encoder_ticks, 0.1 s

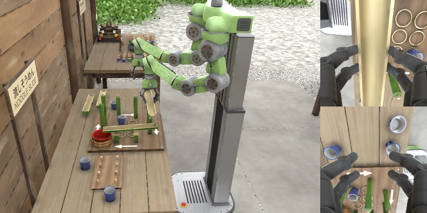R joints 35 -11 75 41 131 133 -84, 441 -452 245, 0 0 -100, -100 0 0, 51, tips 19 -33 147, 18 34 146, -18 34 146, -18 -34 147. L joints -43 -16 69 57 54 -141 -79, 380 -81 235, 0 1 -100, 100 6 0, 44, tips 18 29 146, 18 -31 147, -18 -30 146, -18 29 146. Torso joints 810. Base. Camera 476 1606 1086, -9 -88 -47, -100 8 3
2448,1922,2905,2519,3535,3566,1090,51,19,-33,147,18,34,146,-18,34,146,-18,-34,147,1557,1864,2829,2693,2668,441,1150,44,18,29,146,18,-31,147,-18,-30,146,-18,29,146,810,0,0,2048

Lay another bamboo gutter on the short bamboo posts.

2448,1921,2906,2519,3535,3567,1090,51,19,-33,147,18,34,146,-18,34,146,-18,-34,147,1549,1887,2769,2710,2636,492,1085,29,18,18,144,18,-16,143,-18,-15,143,-18,14,143,810,0,0,2048
